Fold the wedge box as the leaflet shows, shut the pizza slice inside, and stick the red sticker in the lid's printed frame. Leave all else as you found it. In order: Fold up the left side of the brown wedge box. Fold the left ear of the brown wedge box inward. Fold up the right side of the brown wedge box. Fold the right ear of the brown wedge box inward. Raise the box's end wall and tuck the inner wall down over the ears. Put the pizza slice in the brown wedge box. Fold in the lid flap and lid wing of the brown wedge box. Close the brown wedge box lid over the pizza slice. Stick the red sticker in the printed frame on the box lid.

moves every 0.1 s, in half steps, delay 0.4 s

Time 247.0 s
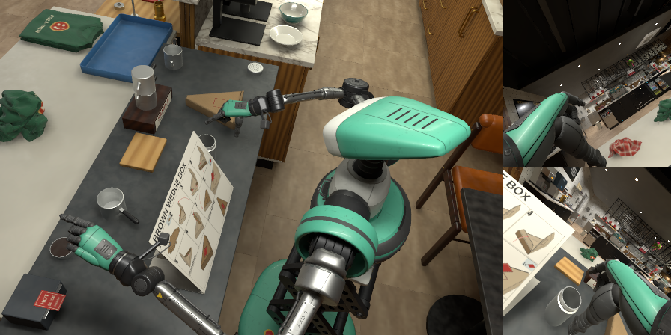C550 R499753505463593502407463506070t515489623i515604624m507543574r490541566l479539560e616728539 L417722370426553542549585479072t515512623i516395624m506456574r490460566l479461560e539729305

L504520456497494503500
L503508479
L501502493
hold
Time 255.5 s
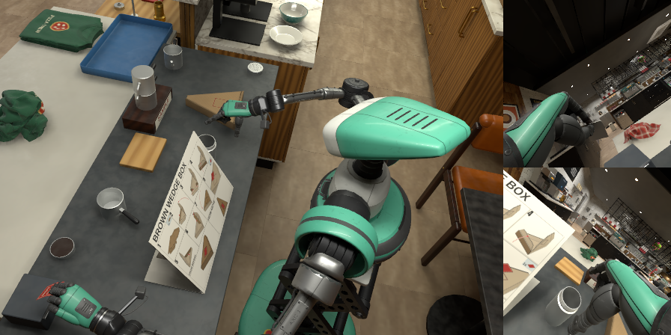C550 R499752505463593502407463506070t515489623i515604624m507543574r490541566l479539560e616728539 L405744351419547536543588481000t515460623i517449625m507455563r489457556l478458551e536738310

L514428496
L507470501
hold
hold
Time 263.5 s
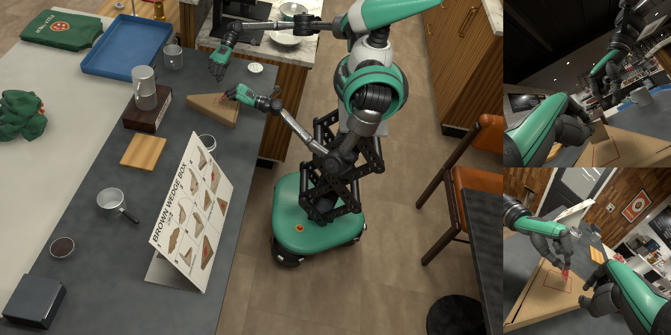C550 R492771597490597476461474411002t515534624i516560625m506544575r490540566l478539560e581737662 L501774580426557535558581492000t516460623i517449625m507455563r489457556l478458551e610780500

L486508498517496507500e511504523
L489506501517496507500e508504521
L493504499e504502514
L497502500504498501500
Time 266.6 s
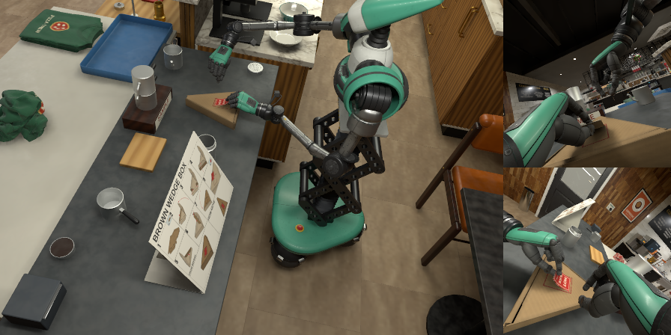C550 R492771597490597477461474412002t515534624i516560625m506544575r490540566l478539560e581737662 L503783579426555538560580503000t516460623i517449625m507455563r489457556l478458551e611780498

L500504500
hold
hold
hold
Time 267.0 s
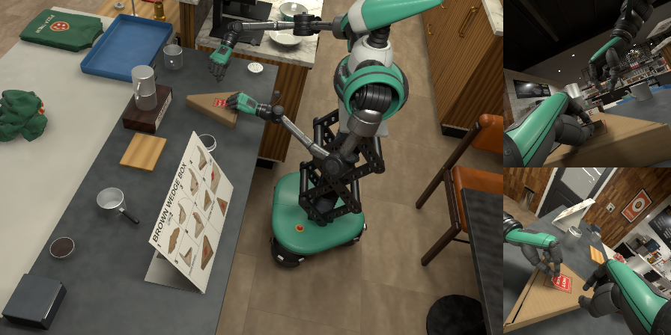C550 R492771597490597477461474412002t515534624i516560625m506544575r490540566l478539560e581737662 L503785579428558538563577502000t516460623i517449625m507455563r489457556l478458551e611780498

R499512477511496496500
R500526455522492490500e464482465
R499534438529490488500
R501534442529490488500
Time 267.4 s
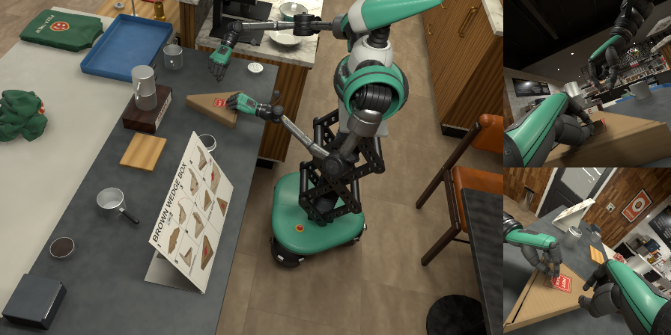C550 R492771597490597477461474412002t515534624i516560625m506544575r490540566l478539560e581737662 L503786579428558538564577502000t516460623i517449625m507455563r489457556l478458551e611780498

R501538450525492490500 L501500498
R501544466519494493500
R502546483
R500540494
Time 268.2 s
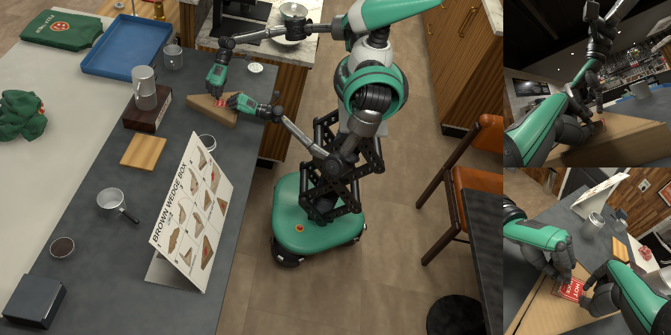C550 R493785584501600502468502405002t515534624i516559625m506544575r490540566l478539560e570735646 L503786579428558538564577502000t516460623i517449625m507455563r489457556l478458551e611780498

R500504500
R502506501
R502508501
Ri500502501
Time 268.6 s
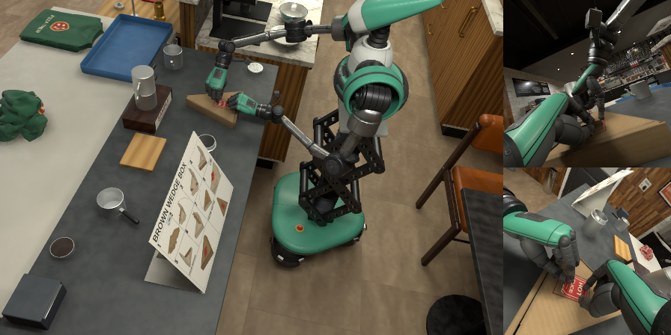C550 R492787583501600501468502405002t515534624i516559625m506544575r490540566l478539560e570735646 L503786579428558538564577502000t516460623i517449625m507455563r489457556l478458551e611780498

R502510501
hold
R502510501
Ri499503501
R502510501
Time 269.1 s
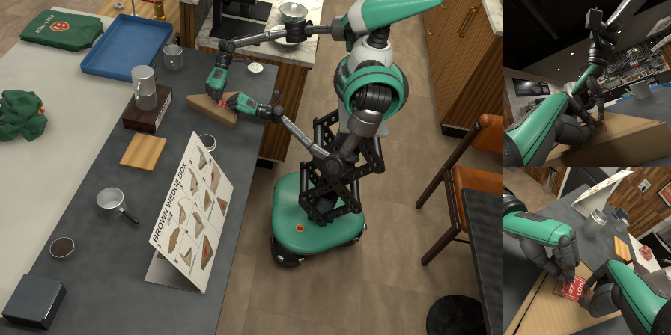C550 R492787583500600501468501405002t515534624i516558625m506543575r490540566l478539560e570735646 L503786579428558538564577502000t516460623i517449625m507455563r489457556l478458551e611780498

Rt499501501
Ri499504501
hold
hold
hold
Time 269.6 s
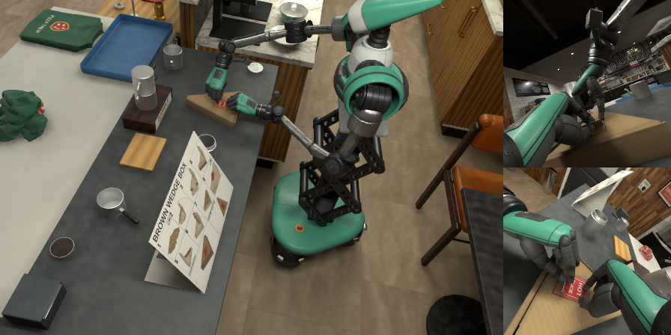C550 R492787583500600501468501405002t515534624i516558625m506543575r490540566l478539560e570736646 L503786579428558538564577502000t516460624i517449625m507455563r489457556l478458551e611780498

Rt500499500 Lt503493498i501506498
Lt501498499i500502499
Lt500501500i500499500
Lt500502500i500499500
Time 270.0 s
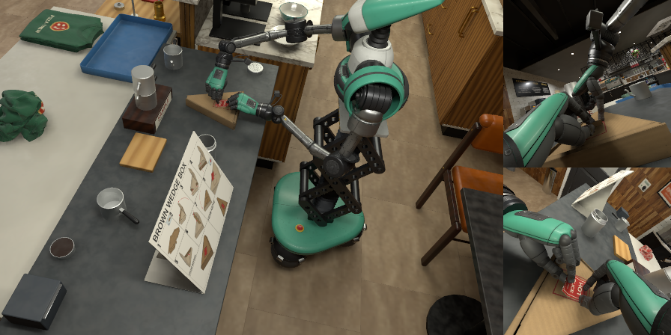C550 R493787584500600501468501405001t515535625i516560626m506544575r490540566l478539560e570735646 L504785579428558538564577502000t516459623i517449625m507455563r489457556l478458551e611780498

Rt500499500i499503500 Lt500502500i500498500
Lt500503500i500497500
Lt500506500i499493500m500500502r500501501l500501501
Lt500508500i499493500r501503503l500500503
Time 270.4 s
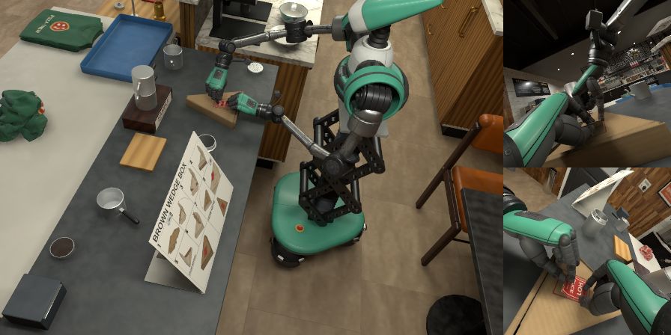C550 R493787583500600501468501405002t515535625i516559626m506544575r490540566l478539560e570735646 L504786579428558538564577502000t516461624i517448625m507455563r489457556l478458551e611780498

Rt500498500 Lt499508501m500501507r500502506l500501504
Lt499508501i499497500m500501504r500501504l501502506
Lt499509502m500501507r500500503
Li500499501m500500505r500500502l500501502
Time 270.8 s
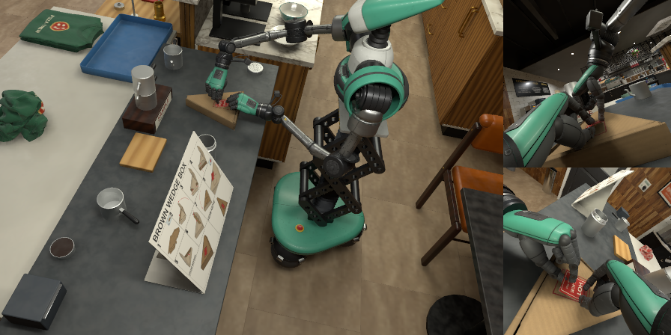C550 R493787583500600501468501405002t515535624i516560625m506544575r490540566l478539560e570735646 L504786579428558538564577502001t516464623i516442625m507455564r490459557l478459552e611780498

Lt498510502m499500505r500500502l500500502
Lr500500502
Lt498510502r500500502
Lt498511502r500500502
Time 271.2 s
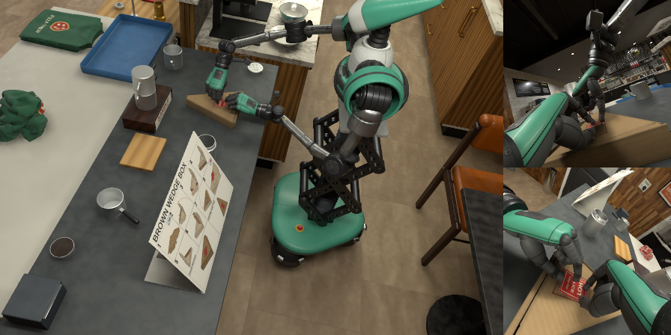C550 R493788583500600501468501405002t515534624i516560625m506544575r490540566l478539560e570735646 L503785579428558538564577502004t516466623i515439625m507457572r490460562l478460557e611780498

L504504501r500500502l501501501
L513504498t498511502
L521502497t498511502
L528498495
Rt498499501i499502501 L534490495t499512502
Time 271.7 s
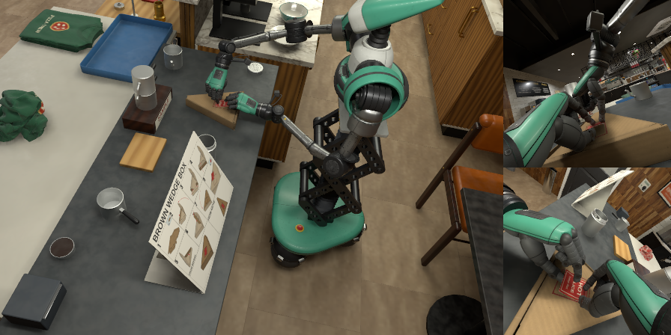C550 R493788583500600501468501405002t515534624i516560625m506544575r490540566l478539560e570735646 L503785579428558538563577503005t515468624i516439626m506456574r490460565l478460559e611780498

Rt499500500i500501500 L538482496
Rt499506498i501494498m500500498r500500499l500500499 L540470490
Rt499500500i500499500m500500499r500499500 L541458480t500504500
R499504502t498500500 L532446461t501496499e514488448
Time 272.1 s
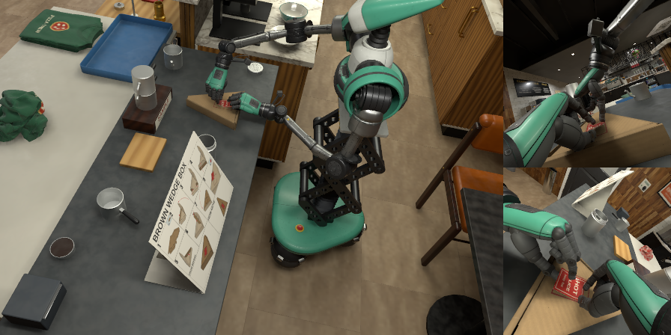C550 R493788583500600501468501405003t516534624i516560625m506544575r490540566l478539560e570735646 L508784578428558538564577502010t514472625i516439626m506456574r490460566l479461560e614780496

R500490500i500503502m500500501r500500501l501500500 L519442439t501490499
R508480497t498498501 L506440423
R527476494 L502440416t500494499
R539488495t501500500i499500499 L502440413
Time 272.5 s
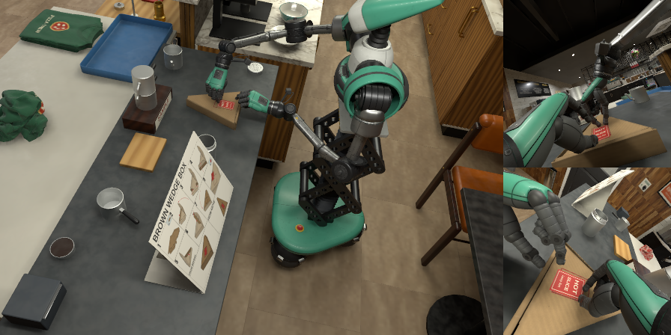C550 R493788584501600501468501405000t516535624i516557625m506544574r490540566l478539559e570735646 L516776574428558538564577502015t514478626i516439626m506456574r490460566l479461560e619779490

R539504495t501501500i500499499 L503440415e497448412
R527516497 L501452435t500499500
R513520498 L499474465
R503520500
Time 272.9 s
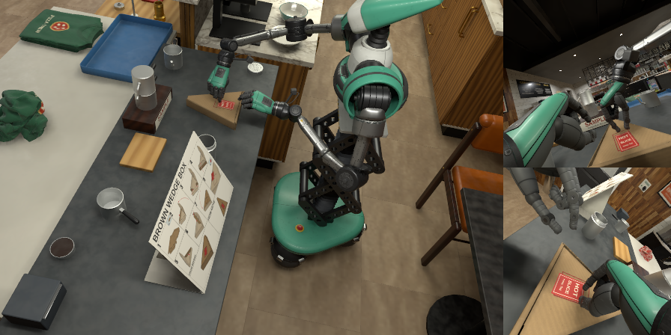C550 R497784583500600502468502405003t514533625i516560626m506544574r490540566l479539559e572735650 L517764558428559538564577502006t515469624i516439626m506456574r490460566l479461560e620773474

R500514500
R500510500
hold
Rt499499500i499501500
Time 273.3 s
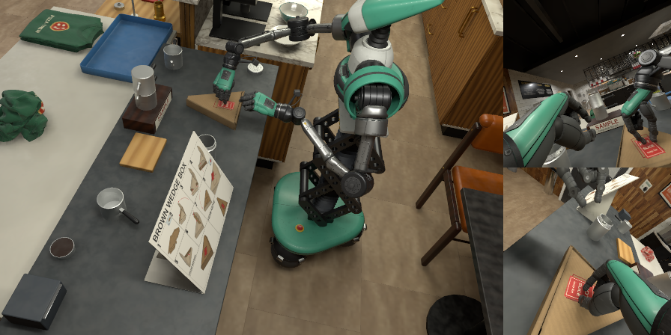C550 R500788582500600501468501405002t515534625i516559625m506544575r490540566l479539559e574737652 L518758549428559538564577502005t515468624i516439626m506456574r490460566l479461560e619766465

hold
hold
hold
R502502501
R502490501
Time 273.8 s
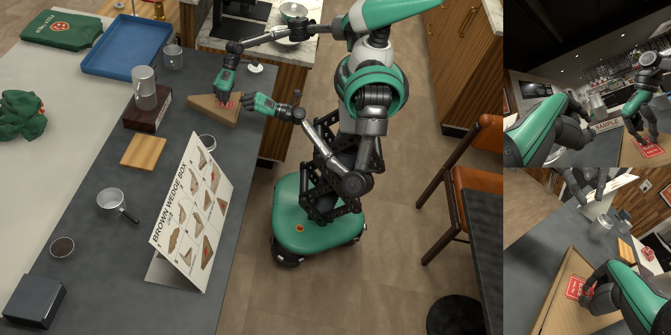C550 R500788582500600501468502405002t515534624i516559625m506544575r490540566l479539559e574737652 L518758549428558538564577502005t515468624i516439626m506456574r490460566l479461560e619766465

R500484500
R498484499
hold
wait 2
R493500499 L495536512490512502500t500502500i499498499
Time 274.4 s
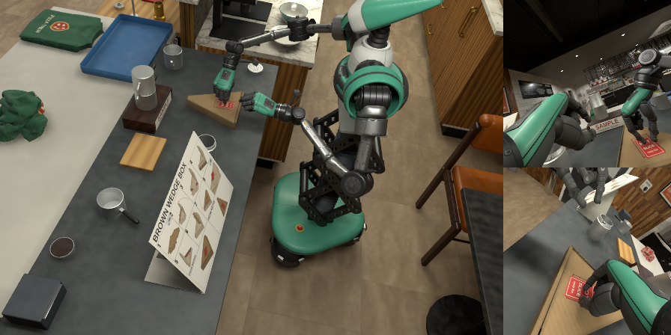C550 R500786582501600501468502405003t515534624i516560625m506544575r490540566l479539559e574736652 L518758549428559538564577502005t515468624i516439626m506456574r490460566l479461560e619766465

R486498498 L490574520479522506500t500503500i499497499
R481498497 L488596526475528507500t500503500
R481498497 L488594526475528507500
R483500498 L489592525476528506500e483504507
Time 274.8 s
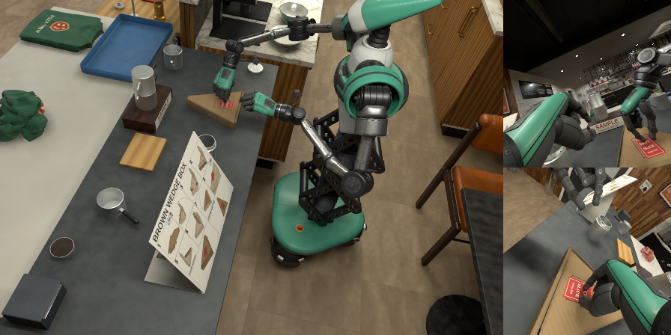C550 R500785582501600501468502405003t515534624i516560625m506544575r490540566l479539559e574736652 L518758549428558538564577502005t515468624i516439626m506456574r490460566l479461560e619766465

R484500497 L491586522480524504500e487508512
R489504498 L495568514487516502500
R491506498 L499546507
R497508500 L500530500
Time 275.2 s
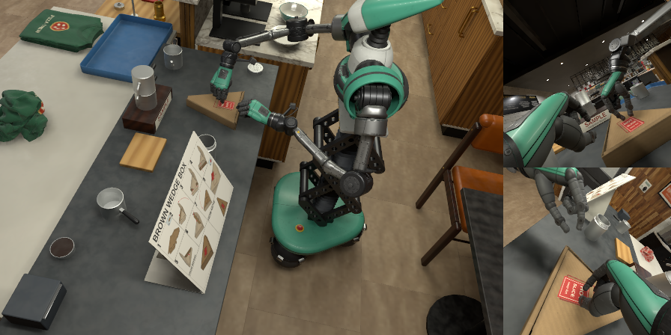C550 R497785582501600501468501405003t515534624i516560625m506544575r490540566l479539559e572736649 L515777555433562540558578477009t515471624i515436625m506456574r490460566l479461560e618767466

R500508500 L501522498
R500508500 L500518500
R500508500 L500518500
L500516500i500502500
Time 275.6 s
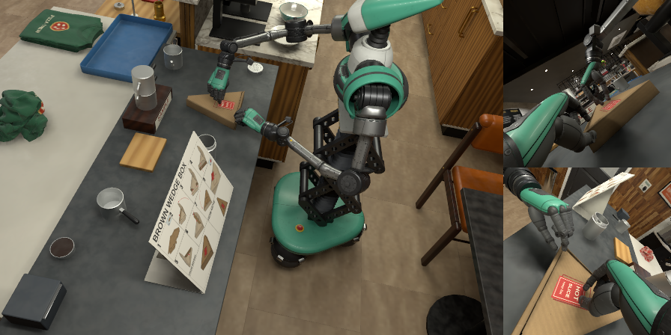C550 R494786581501600501468502405003t515534624i516560625m506544575r490540566l479539559e571736647 L514789558435564541554577466010t515471624i515436625m506456574r490460566l479461560e619770470

hold
Li501507499
Li501508499
Li501509499
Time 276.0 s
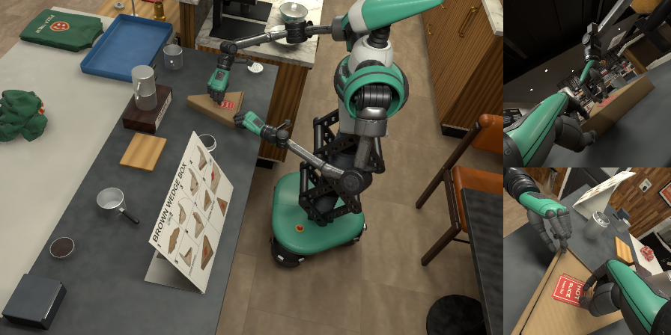C550 R495787581500600501468501405003t515534624i516559625m506544575r490540566l479539559e571736646 L514793557435564541554577466012t515471624i514431626m506456574r490460566l479461560e622772474

Rt500501500 Li501509499
Li501510498
hold
R499504502 Li502511498
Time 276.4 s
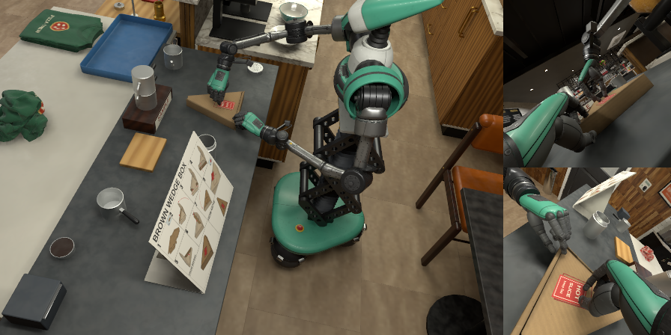C550 R495787581501600501468501405003t515534624i516560625m506544575r490540566l479539559e571736646 L514793558435564541554577466012t515471624i514431626m506456574r490460566l479461560e622772474

Li502511498
R500502500 Li502511497
Rt500499500 Li502512497
hold
Rt499499500i500500501
Li501511497
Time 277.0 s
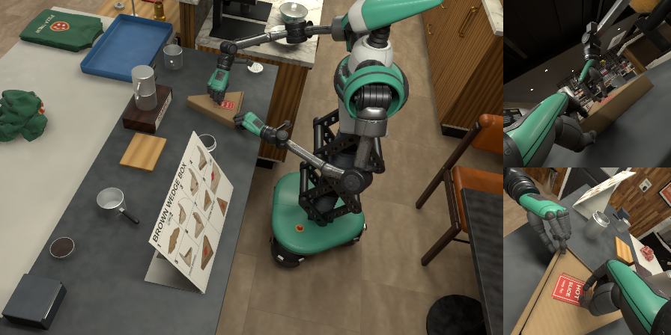C550 R494787581501600501468501405002t515535624i516560625m506544575r490540566l479539559e571736646 L514793557435564541554577466011t515471624i515433626m506456574r490460566l479461560e622772474

hold
hold
Ri500501500 L501508498
Rt500499500 L501510498i501511497
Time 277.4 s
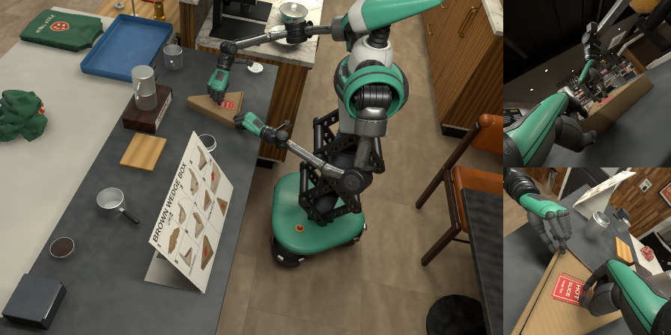C550 R495787581500600501468501405002t515535624i516559626m506544575r490540566l479539559e571736646 L514793558435564541554577466011t515471624i516434626m506456574r490460566l479461560e622772474

R497502500 L501512498i501512497
R494502500 L503514500498500499500
R492502501i500501499
R492502501 L501514498i502513497
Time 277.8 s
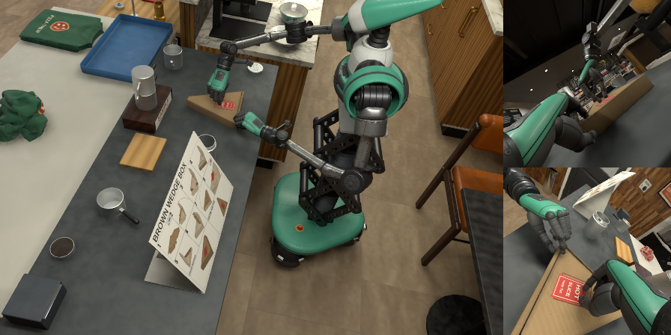C550 R495787581500600501468501405002t515534624i516559626m506544575r490540566l479539559e571736646 L514793558435564542554577466011t515471624i515434625m506456574r490460566l479461560e622773475

R490502499t499499500
R490502499 Li502514496
R490502499
R492502501t498500500 Li502515496
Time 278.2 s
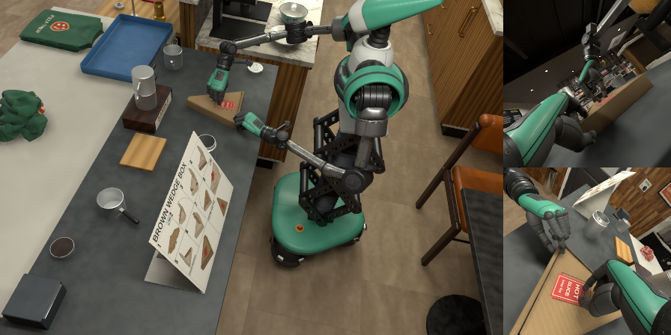C550 R494787581501600501468501405002t516534624i516559625m506544575r490540566l479539559e570736645 L514793558435563542553577466011t515471624i515433626m506456574r490460566l479461560e623773476

Li503515496
Li503516496
Ri500500501
Rt497500501
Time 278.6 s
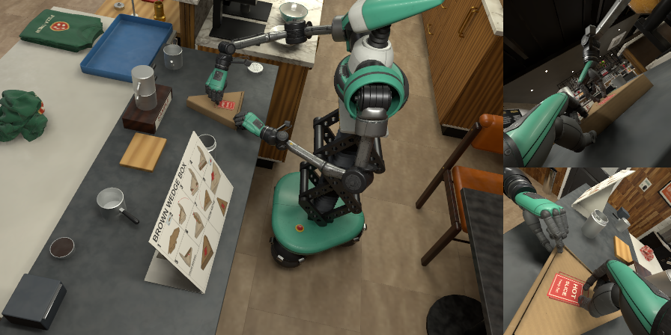C550 R492787581501600501468502405003t516533624i516560625m506544575r490540566l479539559e570736644 L514793558435563542553577466011t515471624i515433625m506456574r490460566l479461560e623773476

Li501517496
R497500500
R497494500t497500500
R504492498 Li502518495
R517490496t500499500 Li503518495
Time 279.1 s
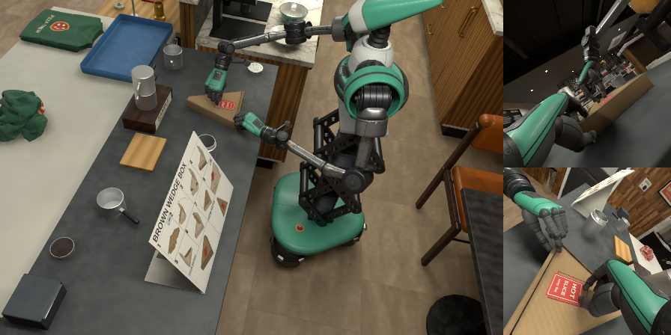C550 R492787581501600502468502405003t515534625i516560626m506544575r490540566l479539559e570736644 L514793557435563542553577466011t515471624i515433626m506456574r490460566l479461560e623773476

R527496497t502500500
R525500498
R518506497 Li503518494
R507510498
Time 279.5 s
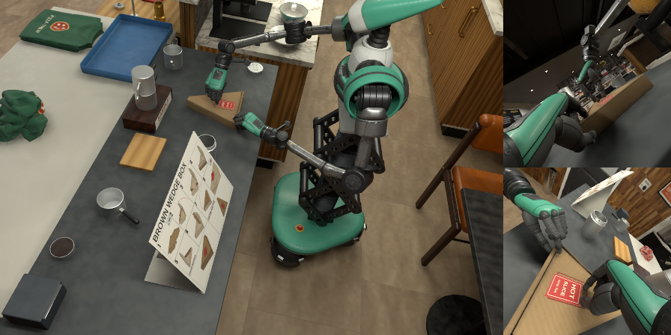C550 R493786581500600501468502405003t513534625i516560626m506544575r490540566l479539559e570736645 L514793558435563542553578466011t515471624i515434626m506456574r490460566l479461560e623773476

R501512498
R498510499 Li503518494
hold
Rt501500499
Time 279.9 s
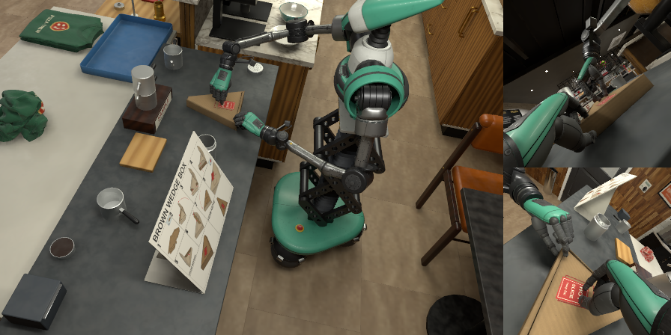C550 R497787581500600501468501405003t515534625i516560626m506544575r490540566l479539559e572737649 L514793558435563542553578466011t515471624i515434625m506456574r490460566l479461560e623773476

Rt501501499 Li503519495
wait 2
R500506500 Li503519494
R500508500
R500510500
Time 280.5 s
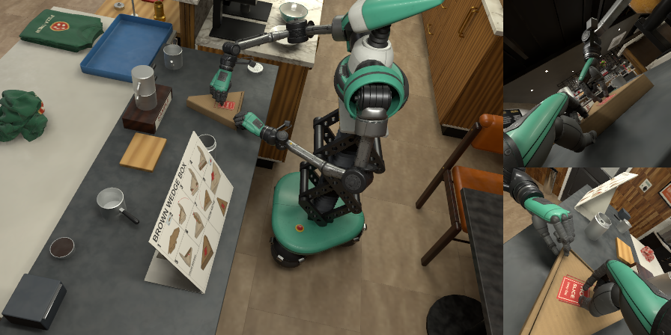C550 R497788581500600501468501405003t515534624i516560626m506544575r490540566l479539559e572737648 L514793558435563542553578466011t515471624i515435626m506456574r490460566l479461560e623773476

R497510500i499500499 Li503519494
hold
R494512500
R494512500 Li503520494
R494512500t499501500
R493512499 Li503520493
R492510501t497502500 Li504520493
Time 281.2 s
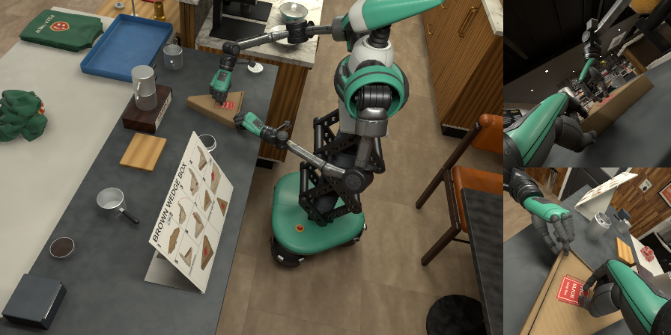C550 R497788581500600501468501405003t516534624i516559625m506544575r490540566l479539559e572737648 L514793558435563542553578466011t515471624i515435626m506456574r490460566l479461560e623773476

R492510501t496502500i500500501
R492512501t495502500
R492510501t494502500
R492512503 Li502520493
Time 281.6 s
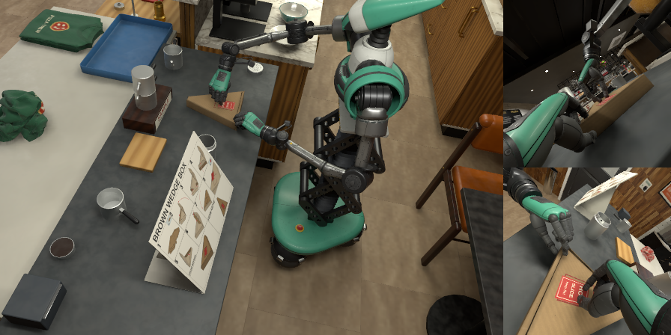C550 R496788581501600502468502405003t518533624i516559625m506544575r490540566l479539559e571737647 L514793558435563542553578466011t515471624i515435625m506456574r490460566l479461560e623773476

R492512503t494501500
Rt494500500i500501500
hold
Rt493499500
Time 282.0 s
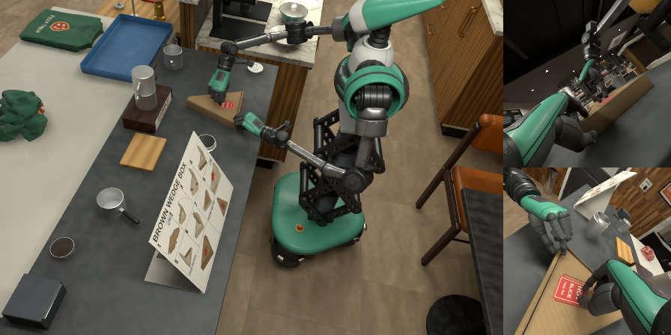C550 R495788581501600501468502405001t517535625i516559626m506544575r490540566l479539559e571737646 L514793557435563541553578466011t515471624i516435626m506456574r490460566l479461560e623773476

Rt493498500
hold
R502510501t493497500 Li503521493
R510512501
R518512500t495496500
R525512498t497495500 Lt499499500
R531510498t501494501
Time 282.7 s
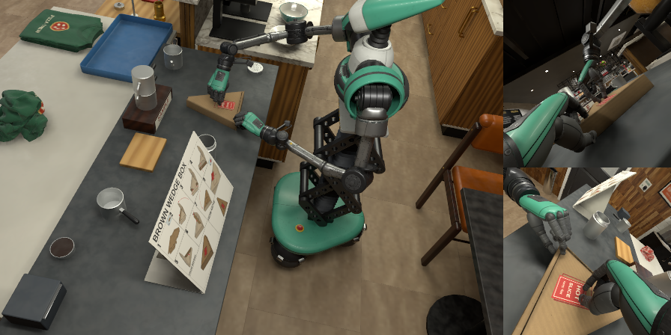C550 R495787581501600501468502405000t515536624i516559626m506544575r490540566l479539559e571737646 L514793558435563542553578466011t515471624i515435625m506456574r490460566l479461560e623773476

R532512497t503495501
R531512498t505498501
R530512497t504501500 Li504521493
R525512498t504502500
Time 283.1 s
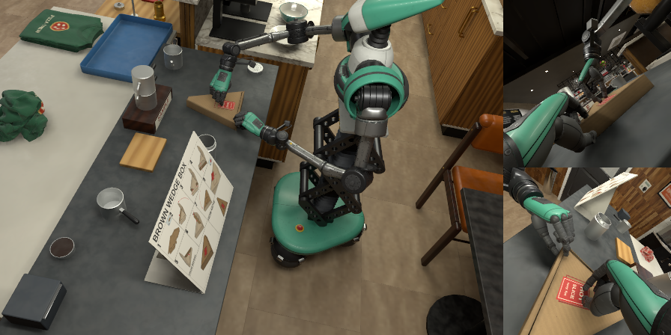C550 R498788580500600501468501405001t508535623i516559626m506544575r490540566l479539559e573738650 L514793558435563542553577466011t515472625i515435625m506456574r490460566l479461560e623773475

R521512497t505501501i499501500
R517512499t506500501 Lt499498499
Rt506499501
Rt507498501 Li502521493
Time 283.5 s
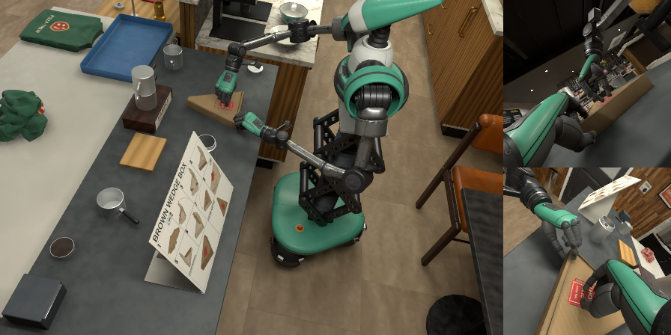C550 R504788580500600501468501405003t511533624i516559626m506544575r490540566l479539559e576739653 L514793558435563542553577466011t515471625i515435625m506456574r490460566l479461560e623773475

hold
Rt506497501
Lt499498500
Rt505496501i500499500
